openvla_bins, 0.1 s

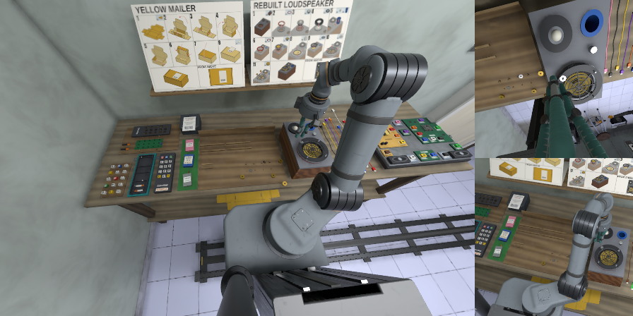R 301 -118 767, -1 53 85, 81 -49 31, 16. Base. Camera 1616, 0 -53 -85

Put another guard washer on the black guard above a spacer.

146 126 124 128 128 128 13 128 128 128
